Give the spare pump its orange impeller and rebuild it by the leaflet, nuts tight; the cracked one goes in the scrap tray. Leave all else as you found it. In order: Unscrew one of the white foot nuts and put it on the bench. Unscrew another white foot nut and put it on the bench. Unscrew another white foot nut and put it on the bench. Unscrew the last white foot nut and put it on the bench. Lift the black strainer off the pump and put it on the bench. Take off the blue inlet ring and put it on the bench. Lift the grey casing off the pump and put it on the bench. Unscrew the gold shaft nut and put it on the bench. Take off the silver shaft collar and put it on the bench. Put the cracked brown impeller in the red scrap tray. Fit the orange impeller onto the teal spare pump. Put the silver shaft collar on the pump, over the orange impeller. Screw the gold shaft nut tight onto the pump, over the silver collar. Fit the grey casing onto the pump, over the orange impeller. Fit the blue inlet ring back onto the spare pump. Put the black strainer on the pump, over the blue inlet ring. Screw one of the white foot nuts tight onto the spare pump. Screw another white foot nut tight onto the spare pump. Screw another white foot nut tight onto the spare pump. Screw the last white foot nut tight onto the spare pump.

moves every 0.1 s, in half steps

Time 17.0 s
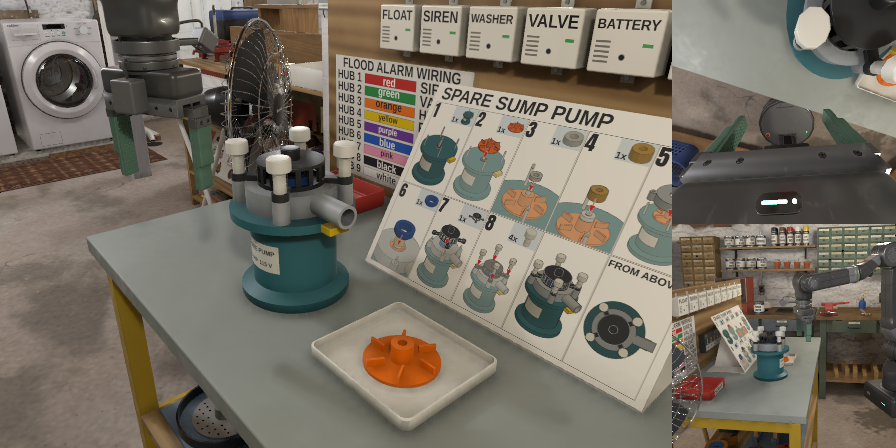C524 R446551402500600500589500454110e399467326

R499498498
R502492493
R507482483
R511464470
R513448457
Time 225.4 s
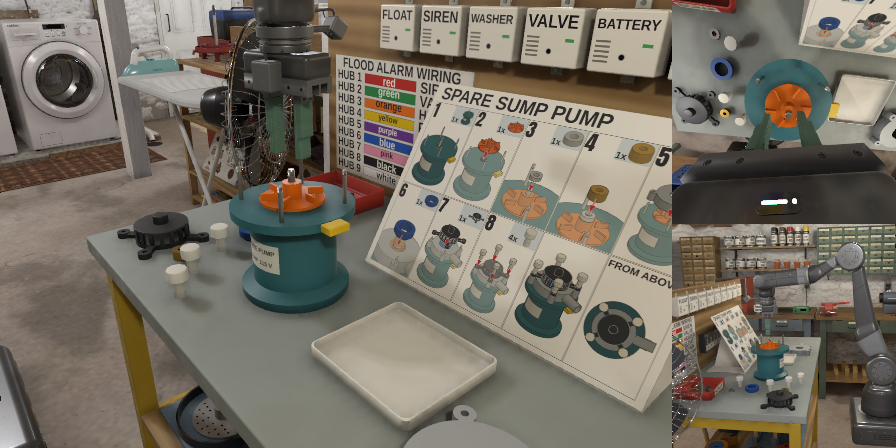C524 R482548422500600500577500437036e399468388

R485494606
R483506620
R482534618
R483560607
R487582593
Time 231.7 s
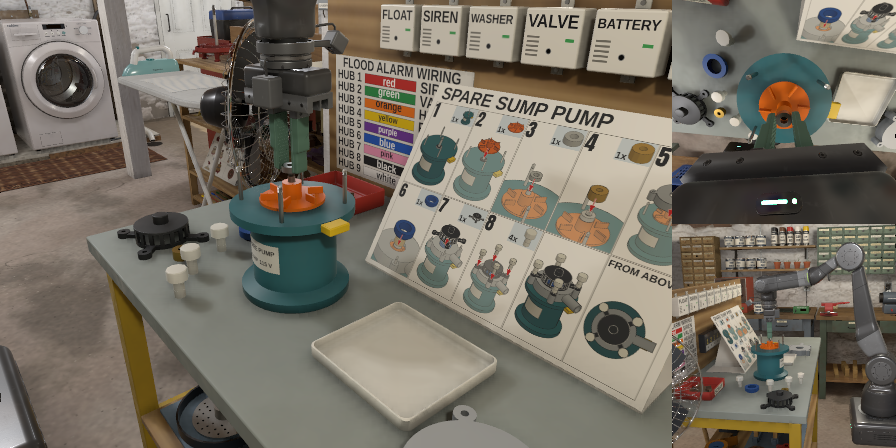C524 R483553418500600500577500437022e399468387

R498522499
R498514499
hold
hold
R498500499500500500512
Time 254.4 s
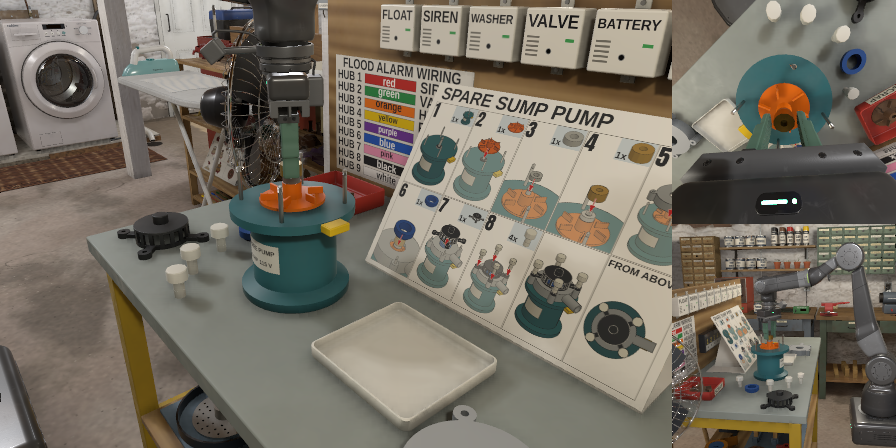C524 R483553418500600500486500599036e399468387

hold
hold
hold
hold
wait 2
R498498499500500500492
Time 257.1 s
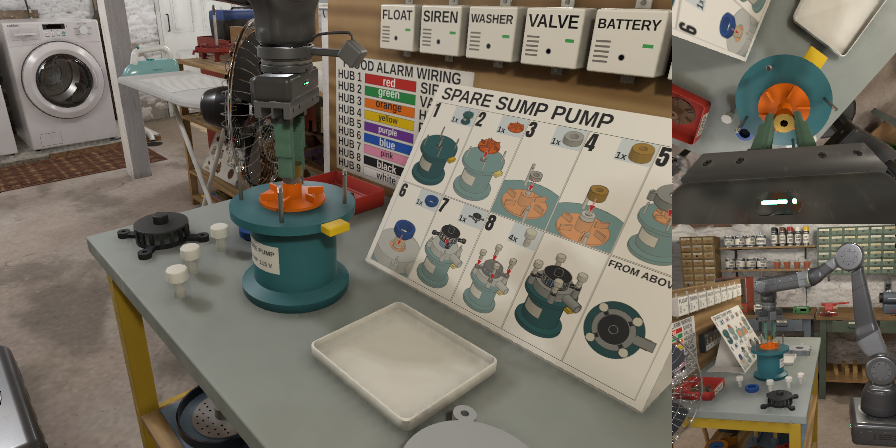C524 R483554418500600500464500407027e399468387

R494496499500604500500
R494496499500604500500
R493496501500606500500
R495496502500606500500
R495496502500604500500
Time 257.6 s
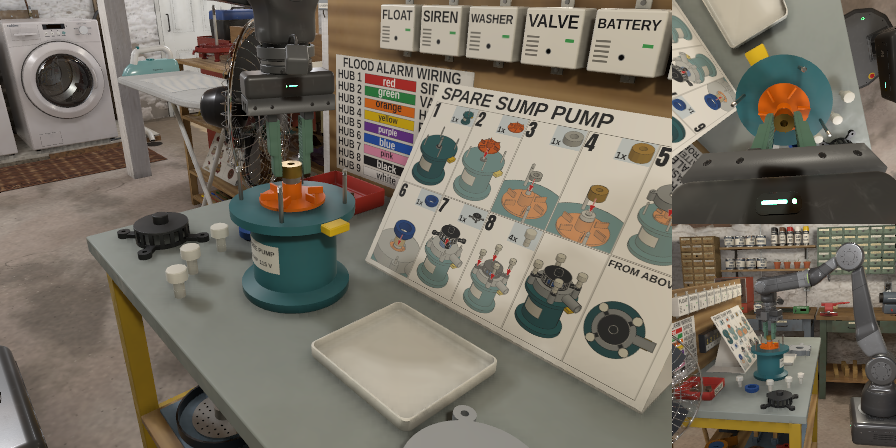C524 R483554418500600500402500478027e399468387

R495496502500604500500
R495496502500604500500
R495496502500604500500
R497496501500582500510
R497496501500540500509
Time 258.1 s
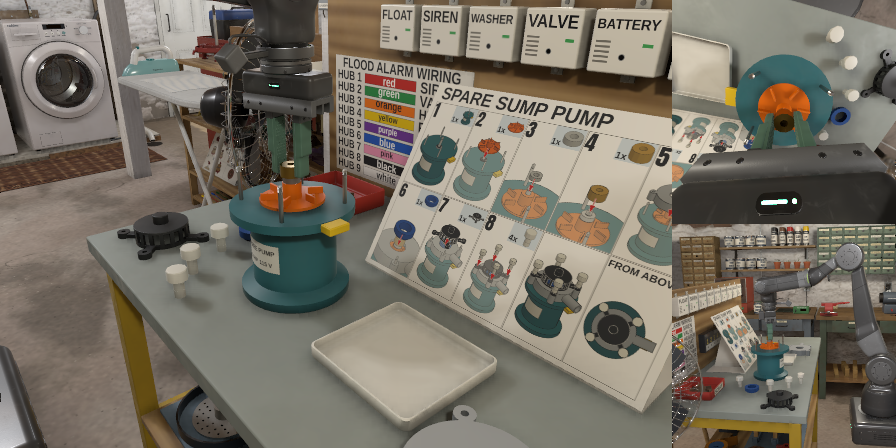C524 R483554418500600500419500559027e400468387

hold
hold
hold
hold
R498498499500476500500
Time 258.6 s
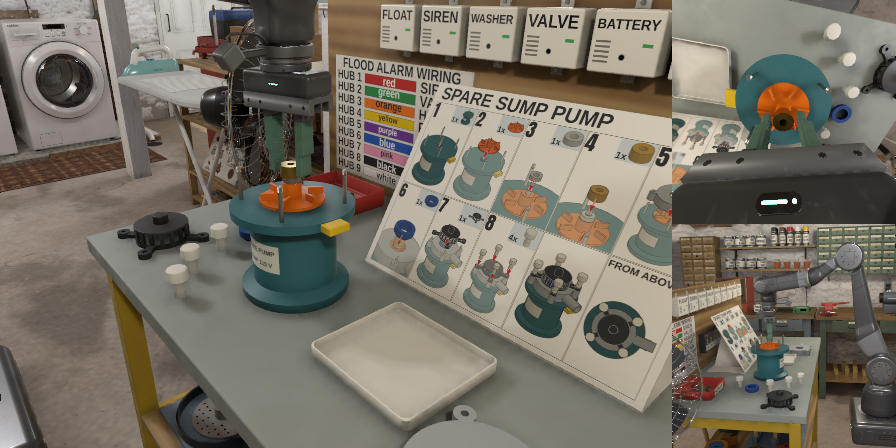C524 R483554418500600500419500558036e400468387

R498498499500436500500
R498500499500406500500
R498500499500396500500
R498498499502396501500
R498498499502396501500
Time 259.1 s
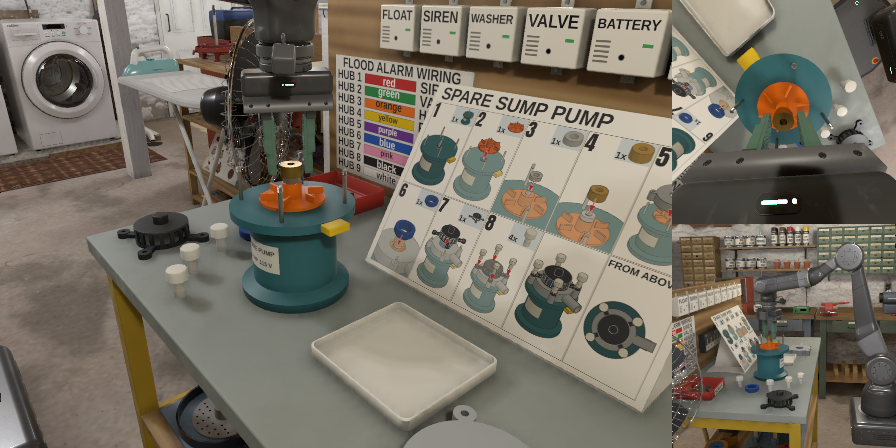C524 R483554418500600500403500474036e400468387

R498498499500394500500
R498500499500394500500
R497500501500396500500
R498498499500396500500
R498498499500396500500
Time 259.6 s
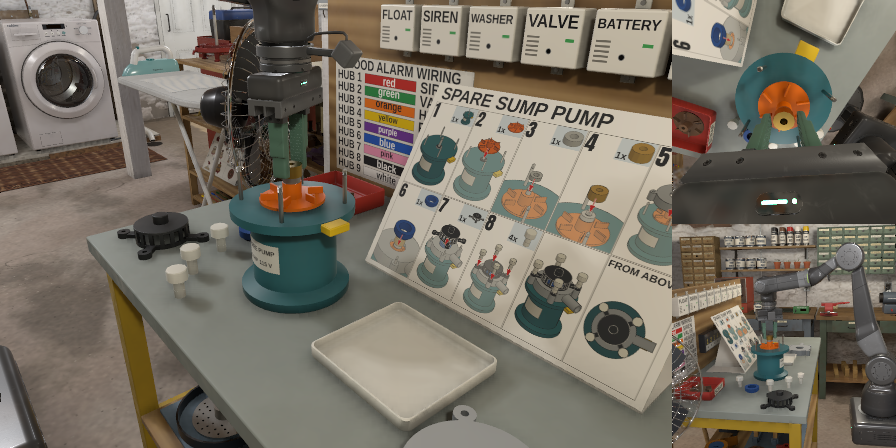C524 R483554418500600500468500405036e400468387

R498498499500396500500
R498500499500396500500
R498498499500394500500
R498498499500394500500
R498498499500396500500
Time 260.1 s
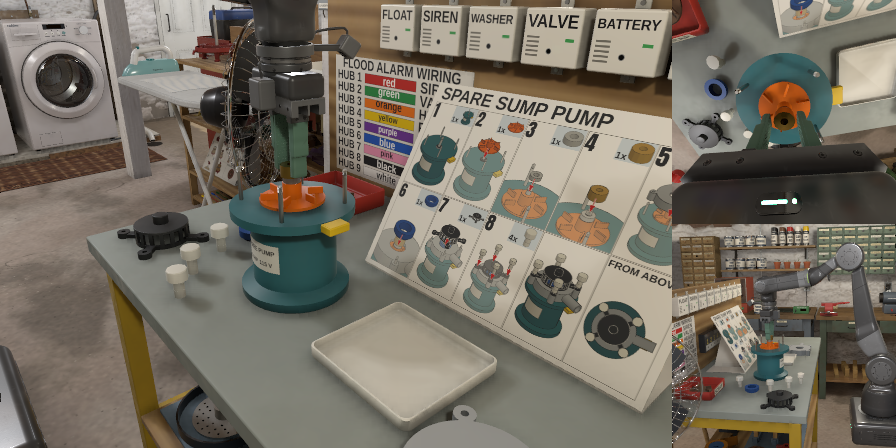C524 R483554418500600500561500421036e400468387

R498500499500420500500
R498500499500460500500
hold
hold
R498498499500502500483
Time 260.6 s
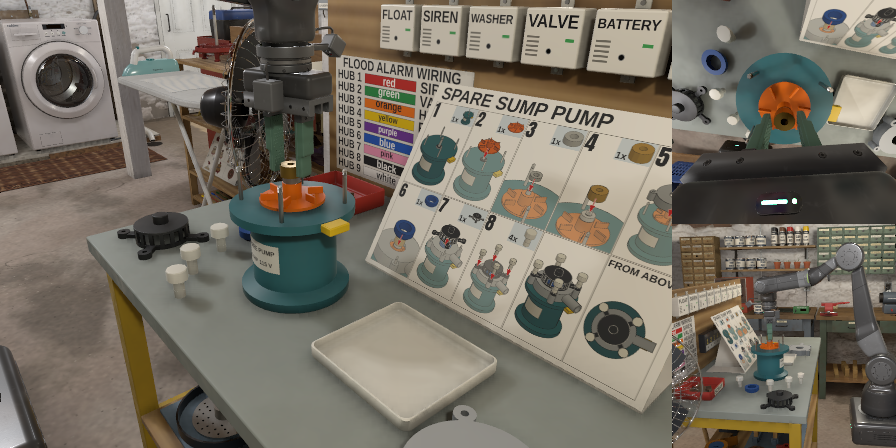C524 R483554418500600500580500440036e400468387

hold
hold
hold
R496498500501506498500
R496498500501542498500
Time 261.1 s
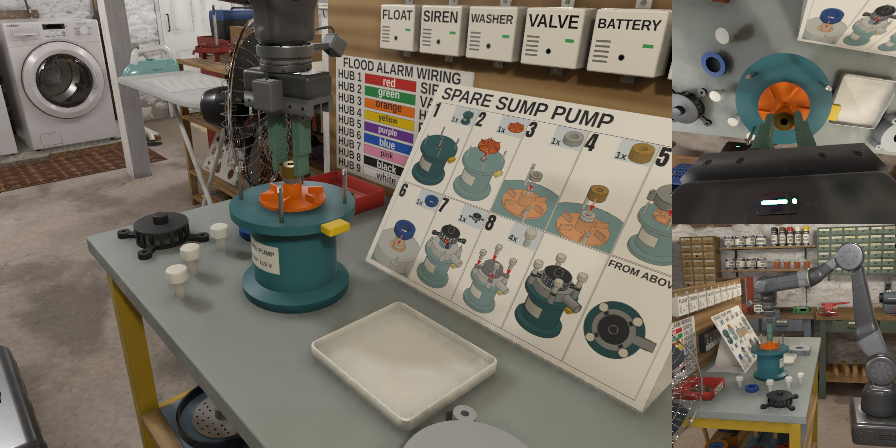C524 R483554418500600500576500436027e399468387

R496498500500582500500
R496498500500602500500
R497498501500606500490
R497498501500606500500
R498498499500604500500
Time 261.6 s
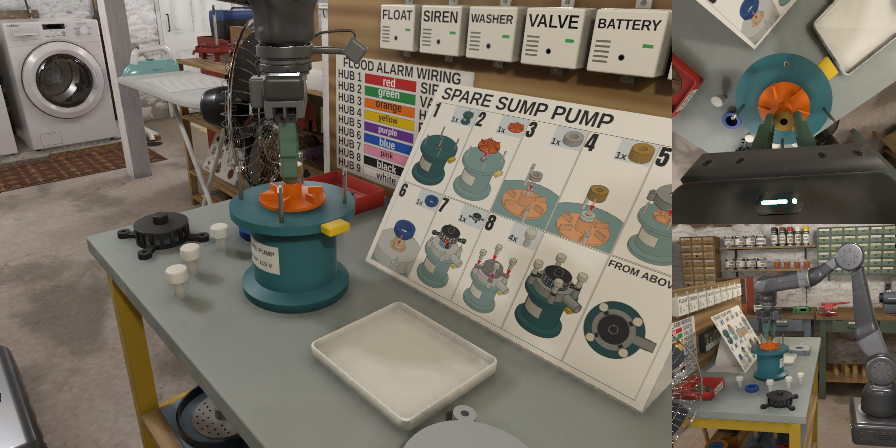C524 R483554418500600500493500400027e399468387

R496498498500604500500
R496498498500604500500
R496498498500604500500
R496498498500604500500
R496498498500604500500
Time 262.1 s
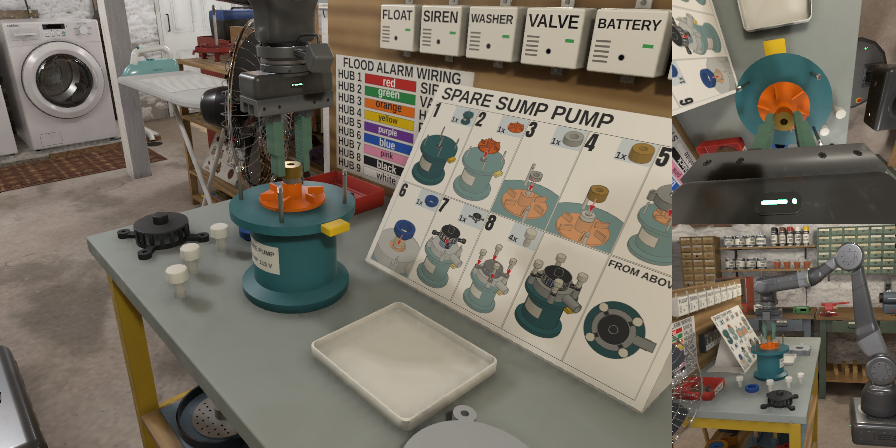C524 R483554418500600500413500450027e399468387

R496498498500606500500
R496498498500606500500
R496498498500600500500
R496498498500580500500
R496498498500558500500
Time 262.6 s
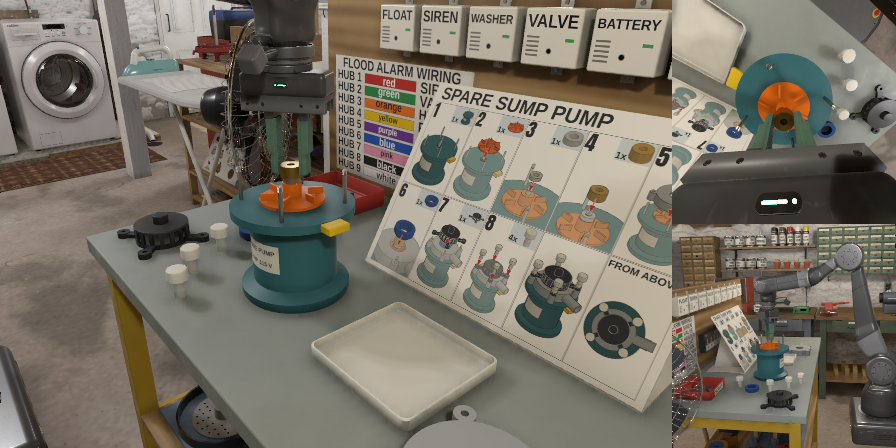C524 R483554418500600500405500531027e400468387

R496498498500534500500
hold
R496498500
hold
R496498500500504500510
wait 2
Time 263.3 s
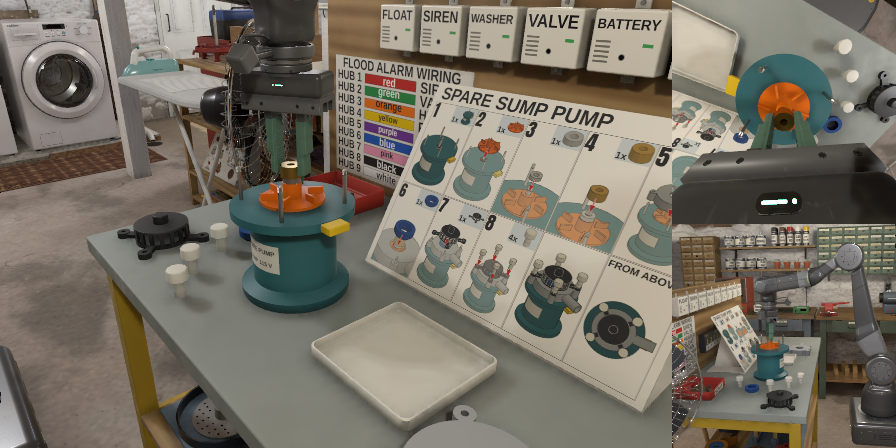C524 R483554418500600500408500539028e399468387

hold
hold
hold
R499478497
R501460494500498500506
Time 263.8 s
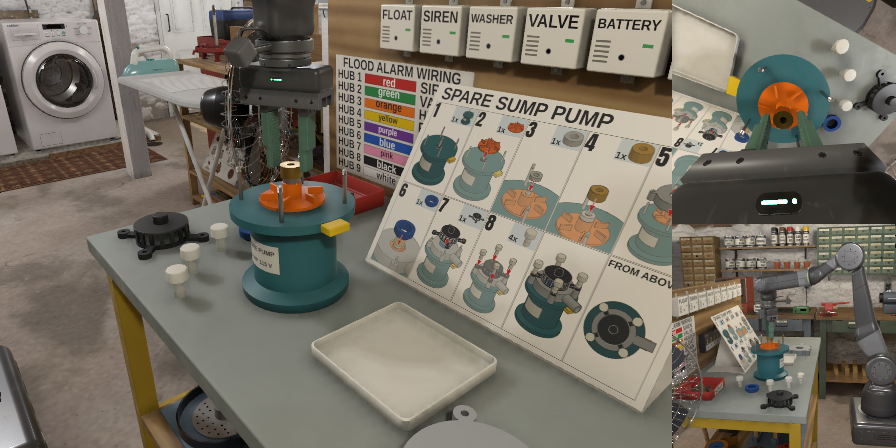C524 R483551418500600500408500540038e399468387

R511458476500492500500
R523468451500486500500
R540486420500478500500
R552504399500470500500
R557524390500466500500
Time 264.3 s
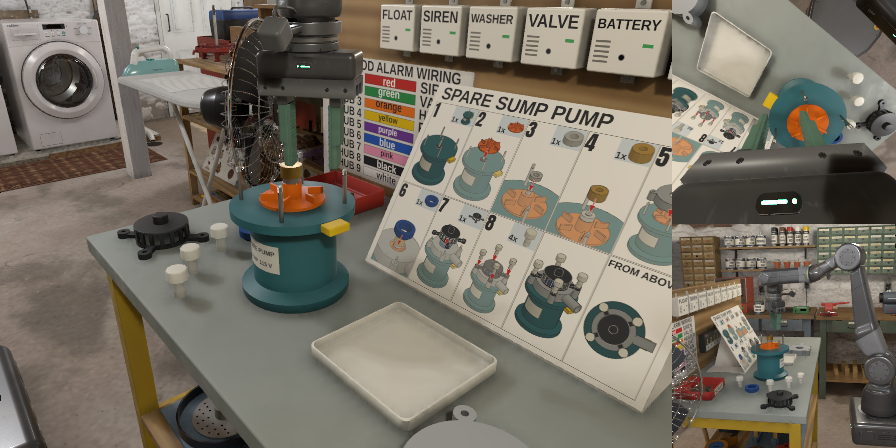C524 R493547399500600500402500522044e402468383

R557536388500466500500
R557544390498466499500
R556548391498466499500
R556548391498468499500
R557548390501468498500
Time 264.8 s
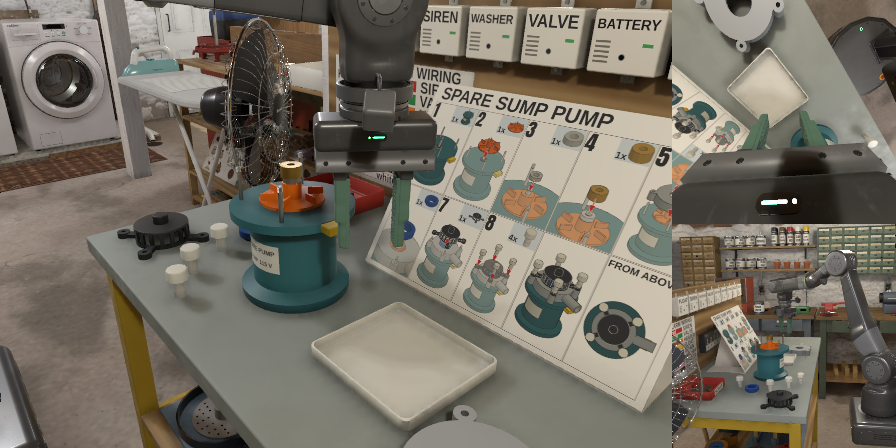C524 R508559369499600500400499490044e418474377

R556548391501466498500
R554548391498466499500
R553548392498468499500
R555548393498468499500
R555548393498468499500
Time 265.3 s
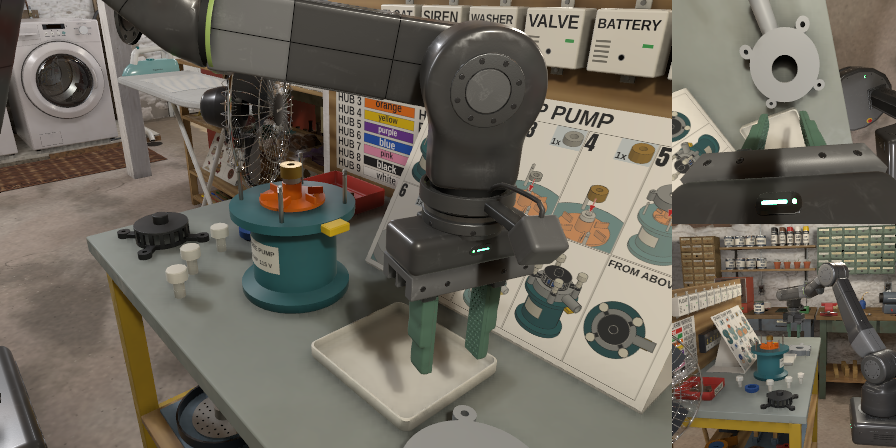C524 R524573340499600500408500460044e437485365

R555546393498468499500
R552544399499468497500
R545540409499472497500
R533530429500478500500
R522520453500486500500
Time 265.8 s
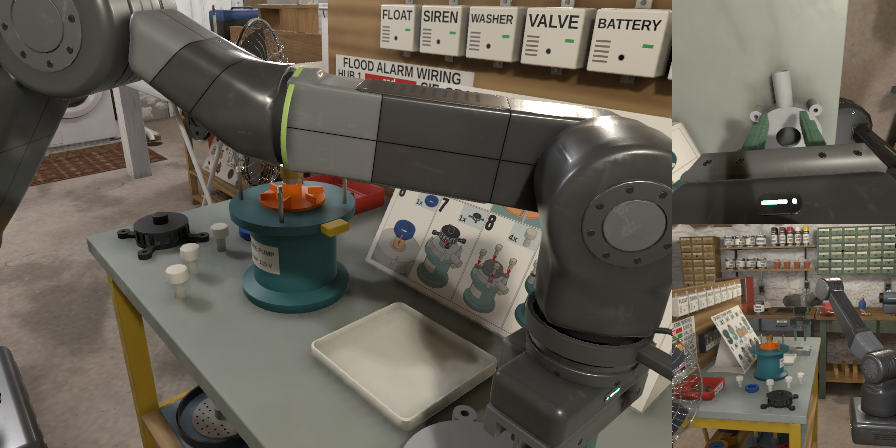C524 R536583316499600501421500439044e453502352

R510508478
R501500494499498497500
hold
hold
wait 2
R499496502
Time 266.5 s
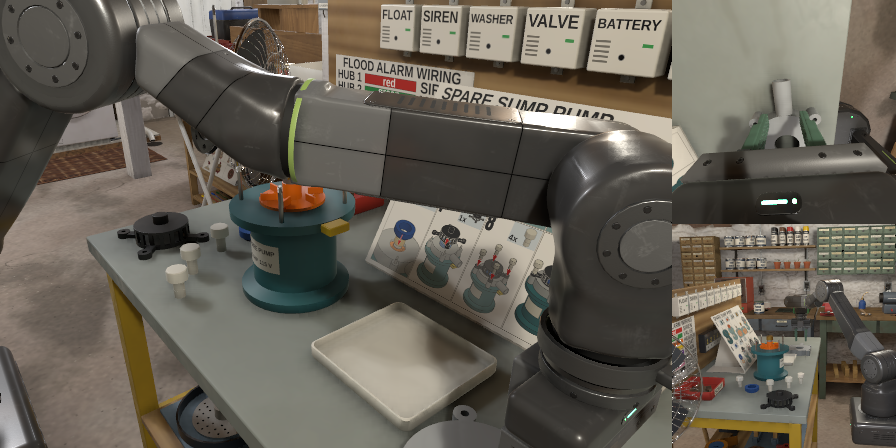C524 R537584314500600500422500437044e454504351

hold
hold
hold
R498512499
R499528497
R499536497
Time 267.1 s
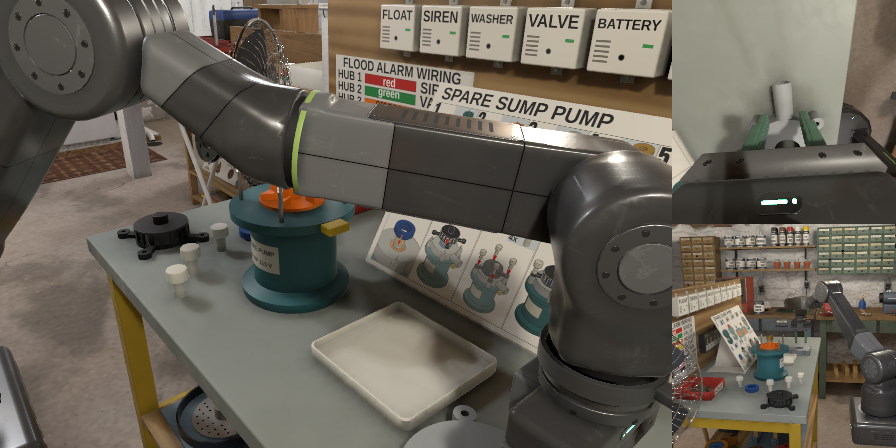C524 R538587314500600500422500437044e455505350

R498534499
R495532502
R495528502
R496520505
R495514506
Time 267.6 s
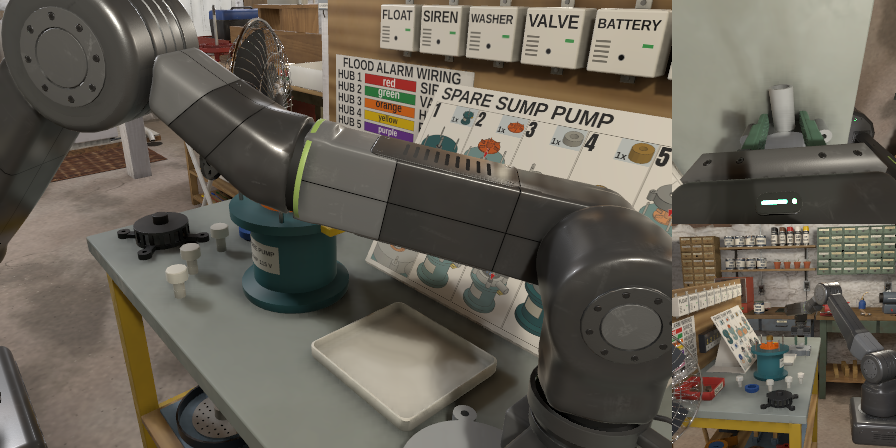C524 R537596314500600500422500437044e457507350

hold
hold
R496498500
R496498500500500500460
R497498501500500500460
R497498501500500500460
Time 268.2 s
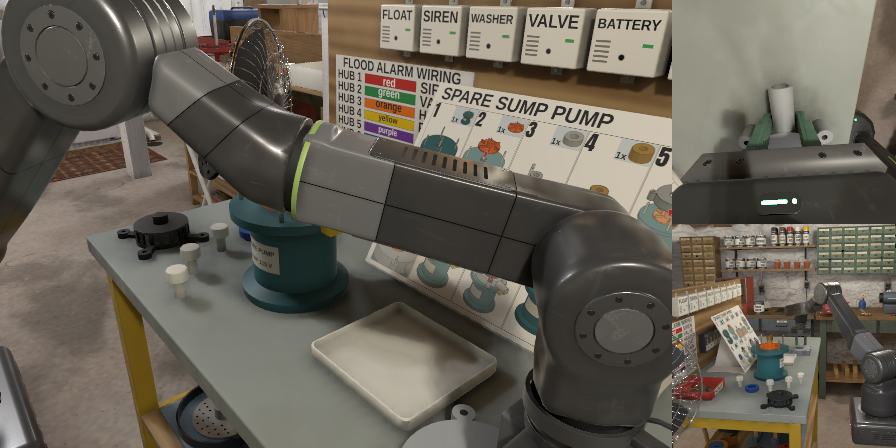C524 R537596315500600500422500437029e457507350

R497498501500500500464
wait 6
R497478501
R496456503
R493440510
R487434523
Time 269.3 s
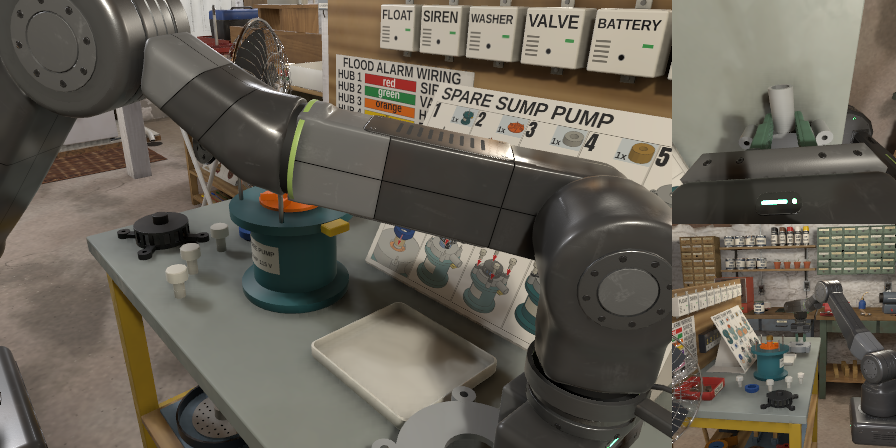C524 R537590316500600500422500437029e455504351

R472434549
R460434574
R454432593
R450428600
R447428603
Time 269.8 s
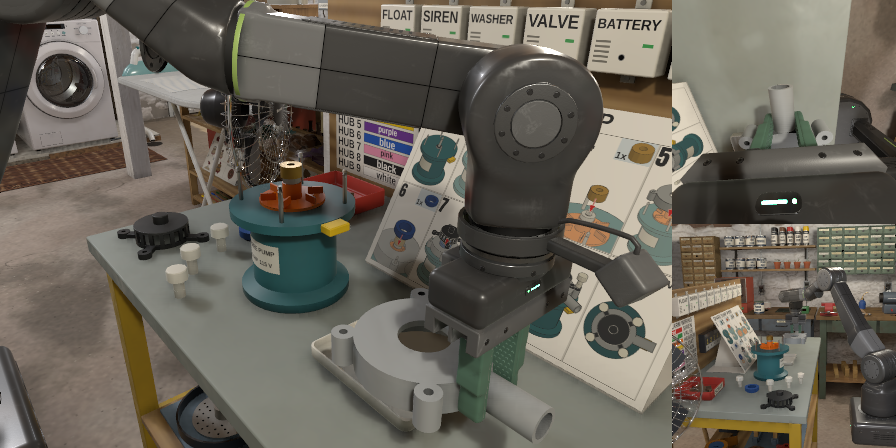C524 R527572336501600499422500437029e441489362

R447428603
R448428601
R448426601
R449428602
R449430604
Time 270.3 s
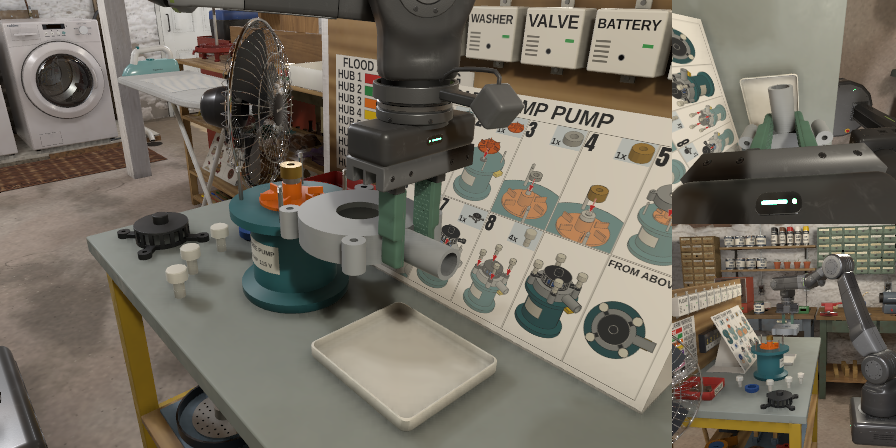C524 R515556360501600499422500437029e423476374

R447440608
R442454612
R442472614
R442486612
R451496599
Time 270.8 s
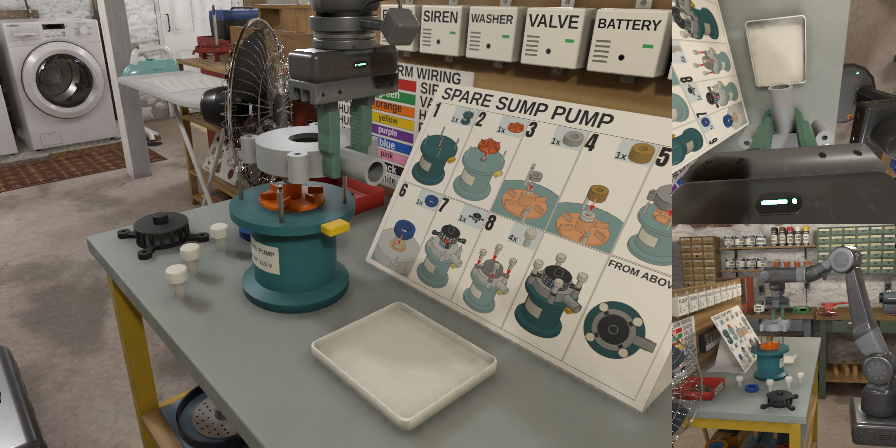C524 R499544393501600499422500437029e408470382

R461502577
R475510548
R486516524
R494516508
R497508501
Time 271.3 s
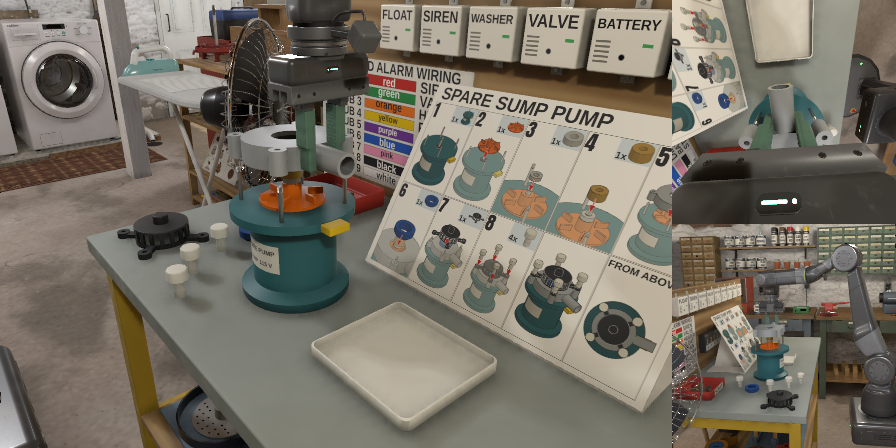C524 R494548405501600499422500437029e405469385

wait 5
R496496498
hold
hold
hold
R498506499
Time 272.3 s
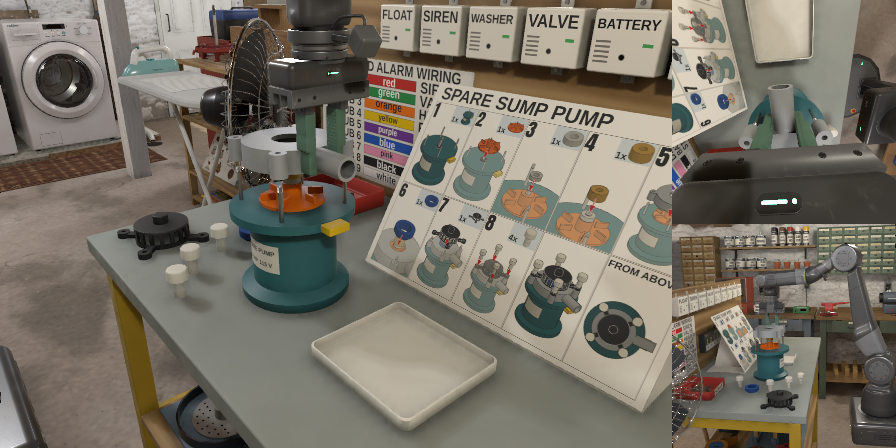C524 R494549404501600500422500437029e405470385

R497516501
R497518501
R497512501504500502500
R496504498
hold
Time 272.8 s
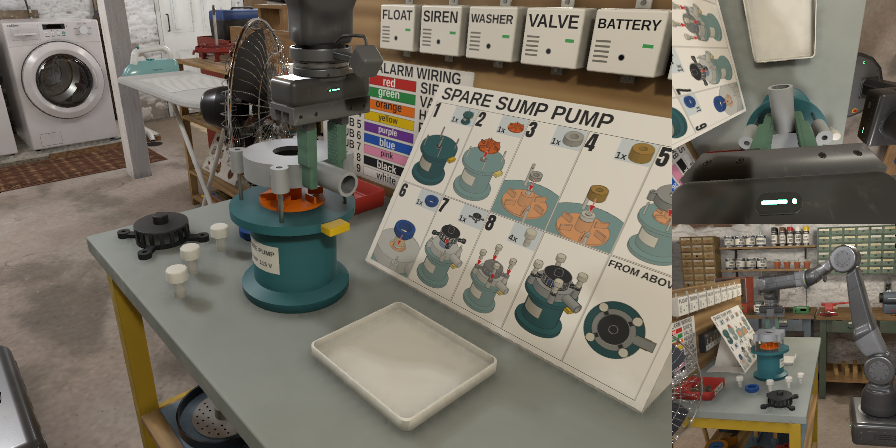C524 R494553404500600500422500437029e406470385

hold
hold
R497512501
R497528501
R497536501
R496534498
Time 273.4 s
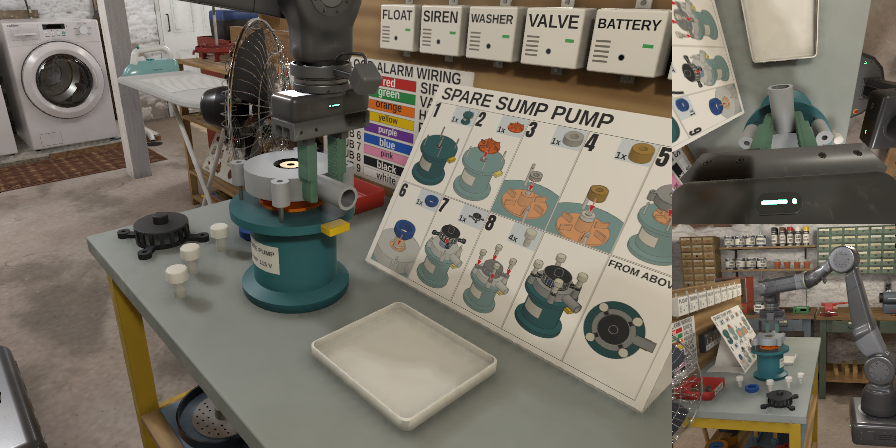C524 R494558404500600500422500437029e408471386

R496528498
R497520501
R497508501
hold
R498498499500500500500
hold
R496500498500500500511
hold
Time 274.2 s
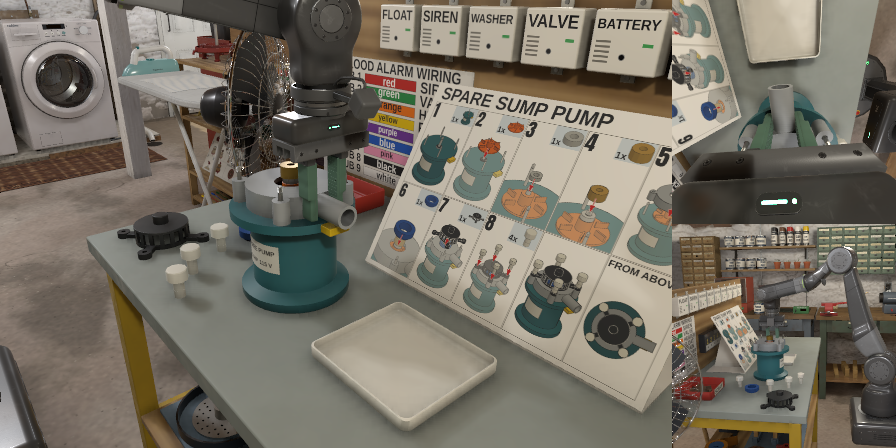C524 R494563404500600500422500437029e409471386

hold
hold
hold
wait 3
R499478502
R497458501
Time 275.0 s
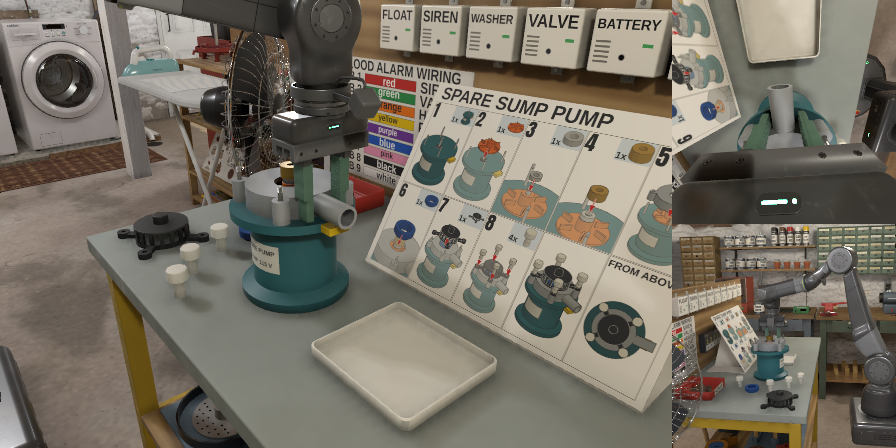C524 R494563404500600500422500437040e409471386

R496444498
R497442501
R493442510500498500500
R484448524500494500532
R466464553500486500500
